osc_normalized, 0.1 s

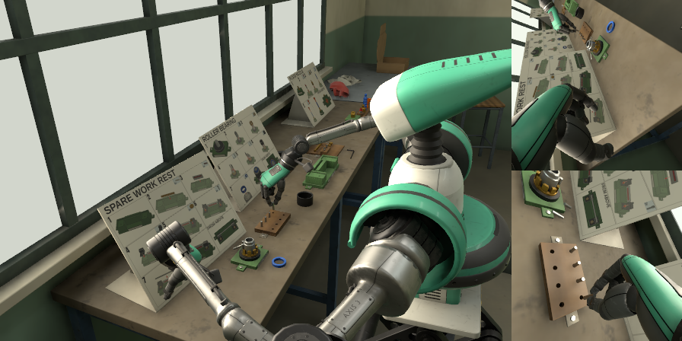R 514 -293 57, 6 -12 -99, 70 71 -4, 0, tips 15 38 124, 16 56 126, 7 44 69, -10 41 61, -21 40 56. L 496 283 147, 42 7 -91, -2 100 6, 39, tips 15 -10 125, 15 -83 126, 6 -44 74, -10 -40 66, -22 -39 59. Base. Camera -14 896 782, 40 -81 -42, -90 -43 -3

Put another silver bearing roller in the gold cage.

[-0.011, 0.103, 0.048, -0.002, -0.021, -0.002, 1.00, 0.000, 0.000, 0.000, 0.000, 0.000, 0.000, 0.000, 0.000, 0.000, 0.000, 0.000, 0.000, 0.000, 0.000, 0.000, 0.000, 0.000, 0.000, 0.000, 0.000, 0.000, 0.20, 0.000, 0.000, 0.000, 0.000, 0.000, 0.000, 0.000, 0.000, 0.000, 0.000, 0.000, 0.000, 0.000, 0.000, 0.000, 0.000, 0.000, 0.000]
